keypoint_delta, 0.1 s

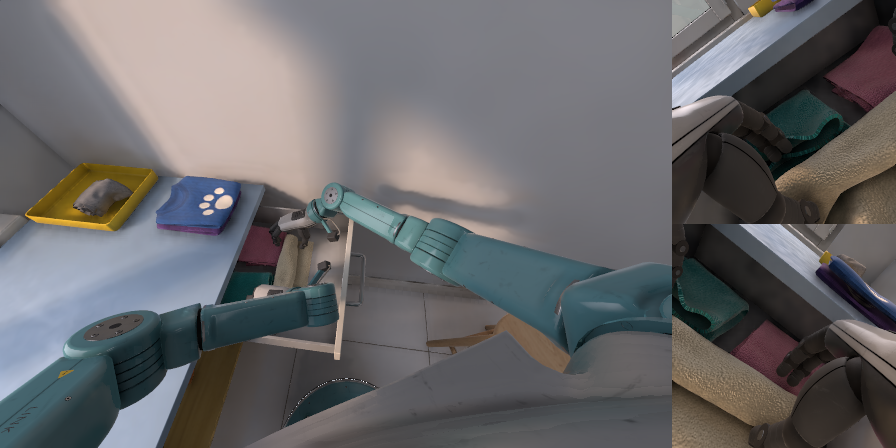R -135 617 370, -21 97 -12, -98 -20 8, 55, tips 15 12 124, 21 82 125, 4 81 125. L -155 617 202, -12 97 19, 98 14 -11, 55, tips 15 -12 125, 21 -81 125, 5 -82 125. Base. Head -20 54. Camera 1247, 0 81 58, 100 0 0

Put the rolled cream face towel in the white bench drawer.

R497488501512500497502503498t500500500i500500500m500500500 L497488500503499500511504499t500500500i500500500m500500500 B500500500
